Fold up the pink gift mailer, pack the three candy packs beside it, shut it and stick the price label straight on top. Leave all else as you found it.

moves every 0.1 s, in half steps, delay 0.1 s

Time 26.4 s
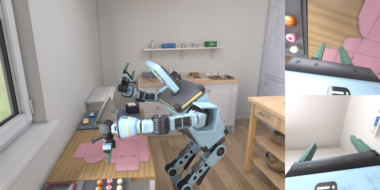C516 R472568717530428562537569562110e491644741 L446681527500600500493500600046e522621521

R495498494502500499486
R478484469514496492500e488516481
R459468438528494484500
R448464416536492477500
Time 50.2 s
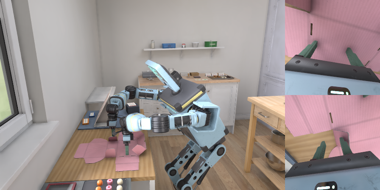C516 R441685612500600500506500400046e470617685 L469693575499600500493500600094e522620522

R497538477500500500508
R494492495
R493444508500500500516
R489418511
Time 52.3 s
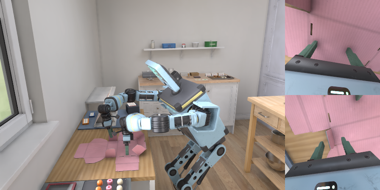C516 R438683612523597501507500400056e470622673 L469693575499600500493500600094e522620522

hold
R497502500500500500494
hold
R499502498500500500494
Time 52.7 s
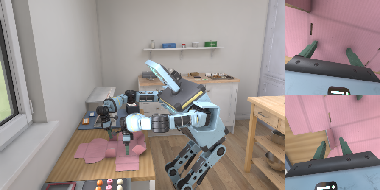C516 R438684612526597502507500400044e470623672 L469693575499600500493500600094e522620522

hold
R497502500500500500494
hold
R496502498500500500494
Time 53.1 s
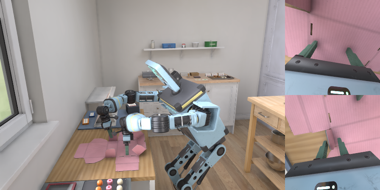C516 R438684612526597502507500400033e470623672 L469693575499600500493500600094e522620522

hold
R497502500502500499494
hold
R497504500500500500494
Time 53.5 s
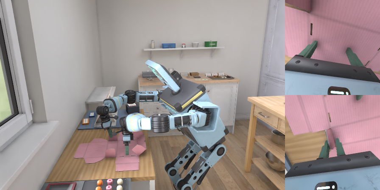C516 R438684612526597502507500400020e470623672 L469693575499600500493500600094e522620522

hold
R497502500500500500495
hold
R497502500500500500497
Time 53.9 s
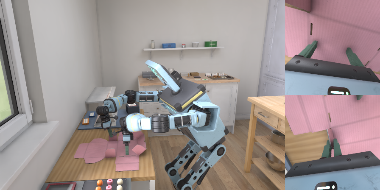C516 R438684612526597502507500400009e470623672 L469693575499600500493500600094e522620522

hold
R498502501501500502497
R504496502501500517500
R510492503499500534500
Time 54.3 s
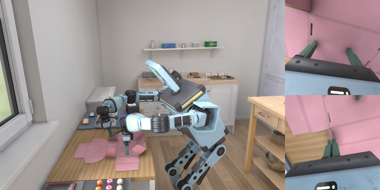C516 R438684612525597501507500400003e470623672 L469693575499600500493500600094e522620522

R515490503499500541504
R518490504500500548500e508444549
R524490504499500554500e512440541
R534490504498498550500
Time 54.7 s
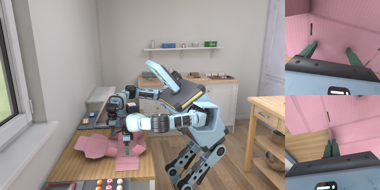C516 R441681612493600499506500400003e470613684 L469693575499600500493500600094e522621522

R541494504498498537500
R547502502499498521500
R554508501501498507500
R557520501
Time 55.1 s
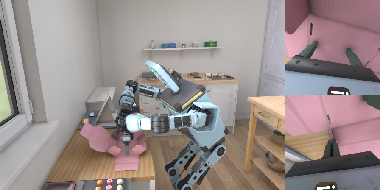C516 R448679613462593497506499400003e472606689 L469693575500600500494500600095e522621522

R551528501
R547536502
R541542501
R533544500
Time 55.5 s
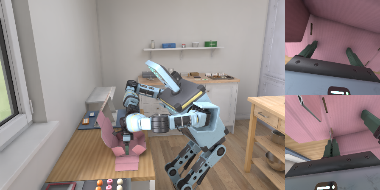C516 R458682613460592497506500400003e472606688 L469693576499600500494500600095e522621522

R520538500
R512530499
R504524499501498494523
R502518499
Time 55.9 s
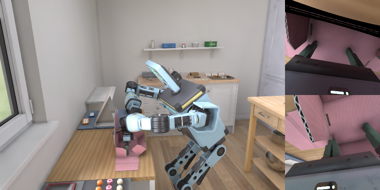C516 R463688614461592497506500400003e471608686 L469693576499600500494500600095e522621522

hold
hold
R497500500500500500507
R496470501500500490500e506480511
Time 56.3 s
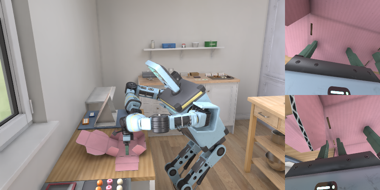C516 R464690614463593497507500400026e471610686 L469693576499600500494500600095e522621522

R493428501502500476508e511462524
R493410501502502470500
R493416501501504472510
R489442499498518478500
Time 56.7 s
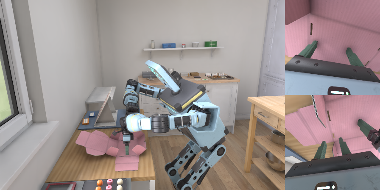C516 R463677614476597499507500400041e473604690 L469693576499600500494500600095e522621522

R482468499499538486509
R476488498499552488500
R473498501497562492510e500498487
R473504501498562494500e501496489
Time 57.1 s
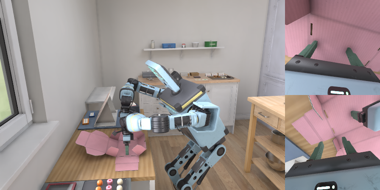C516 R460668614489599501481499402060e473602689 L469693576499600500494500600095e522621522

R474502500498558494510e500498487
R474502500498558494500e500500490
R474504500496558495510
R476504498496558495500
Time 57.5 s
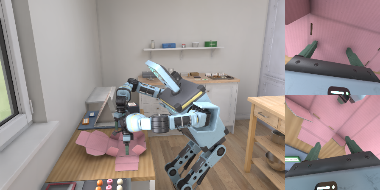C516 R455668614495600504439500421080e474601687 L469693576499600500494500600095e522621522

R475504497498558494509
R475502497498556494500
R476502498498556494510
R476504498498556494500e501500494
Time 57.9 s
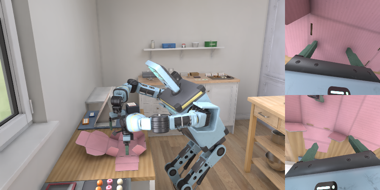C516 R450668614501600503411502455100e473603685 L469693576499600500494500600095e522621522

R476504498498558494500e500498490
R480502498498540497500
hold
R497504500500502500500
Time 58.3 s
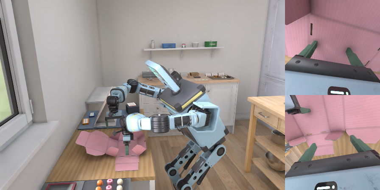C516 R446668613505600501400505492110e473603683 L469693576499600500494500600095e522621522

R497502500
hold
hold
R502536499500502500500
R507566502
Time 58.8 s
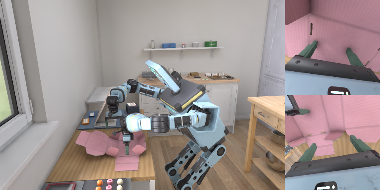C516 R446668614505600501400505493110e473603684 L469693576499600500494500600095e522621522

R510568503
R514546502499500498500
R521510501499502493500
R528480501502500486500
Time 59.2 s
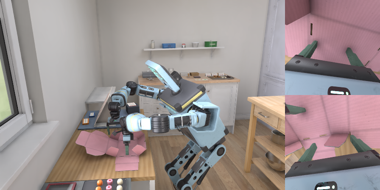C516 R448680614505600500400505494110e471608685 L469693576499600500494500600095e522621522

R534470499501500484500
R537474499500500487500
R540480499501500489500e506482508
R541486501
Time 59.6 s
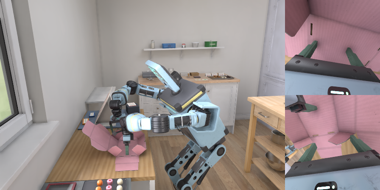C516 R456675614515599501401515495110e472606686 L469693576499600500494500600095e522621522

R544494501501500494500
R544500501
R543506500499500496500
R543512500501500494500
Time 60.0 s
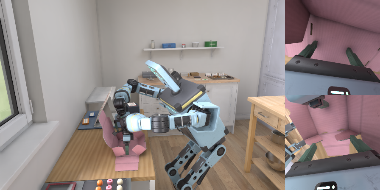C516 R466672615518598501402518495110e473603688 L469693576499600500494500600095e522621522

R537516499501500494500
R530520500
R520522500500500500500
R514526502500498503493
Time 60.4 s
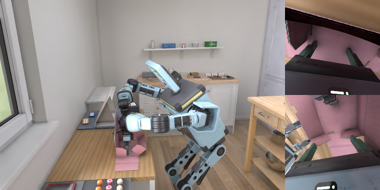C516 R473673615518598500402518495110e473603690 L469693576499600500494500600095e522620522

R507526502502498499500
R493526501503500498482
R483528501502500496500
R479532499500500497485
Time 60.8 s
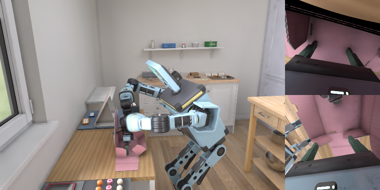C516 R475674615517599501402517495091e473603690 L469693576499600500494500600095e522621522

R476532498
R480534498501500504487
R478538497501500507500
R482538496500500510490e500500490
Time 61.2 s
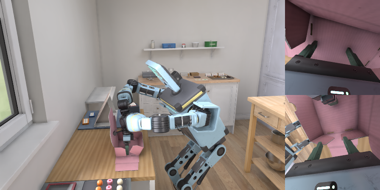C516 R472675615519598501402519495062e473605689 L469693576499600500494500600095e522621522

R482540496501500514500e501498494
R485540497499500516493e499500493
R486544498501500517500e499502496
R490540497499500518500e501498494
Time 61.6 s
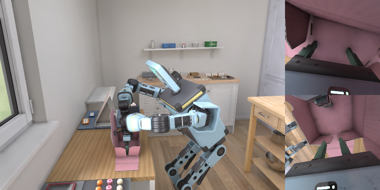C516 R469676614511599500401511495037e473603688 L469693576499600500494500600095e522621522

R493542498501500512500e498506494
Re495512494
hold
R497540500
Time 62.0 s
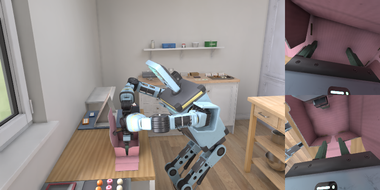C516 R468677614502600500400502495037e474601688 L469693576499600500494500600095e522621522

R497540500500498497497
R497544500
R498544501500500497492
R501542502
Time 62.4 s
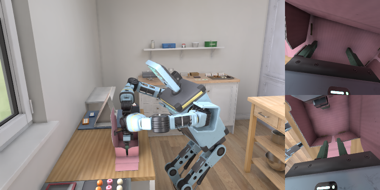C516 R468677614502600499400502494029e474601688 L469693576499600500494500600095e522621522

R501540502502500496500
hold
hold
R501538502 L501480484499500498467
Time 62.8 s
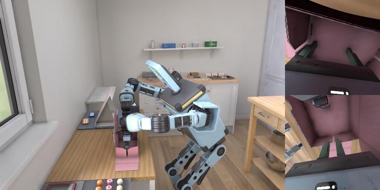C516 R468678614503600499400503494020e474602688 L469693576499600500494500600095e522621522

L502432473500500497460
L499396466500500500460
L501398456500502500460
L501430433500500500460e534466466
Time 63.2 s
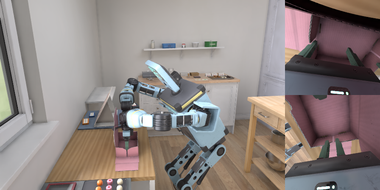C516 R468678614503600499400503494020e474602688 L470680571500600500495500600096e525615518

L501464410499500498460e541478458
L501490393499500498460
L502504385500500500470
L502512382
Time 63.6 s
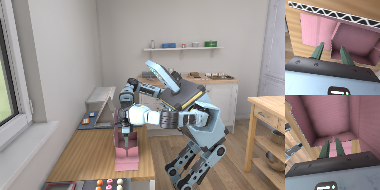C516 R468678614503600499400503494020e474602688 L471670553500600500495500600046e534610509

L501516388500500500492
L502532395e537518466
L500552406499500498491e524522476
L499572420
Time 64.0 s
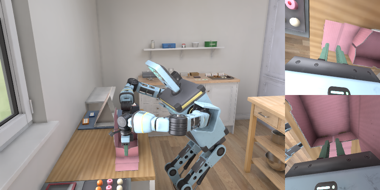C516 R468678614503600499400503494020e474602688 L472674528500600500495500600024e544614500

L499584433
L498582458
L496568485
L496538508
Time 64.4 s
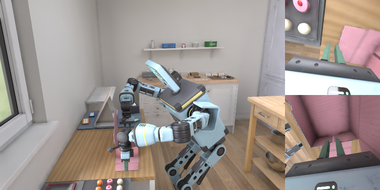C516 R468678614503600499400503495020e474601688 L473690514500600500495500600015e546622497

L498512517
L496490518
L497472515
L495458516
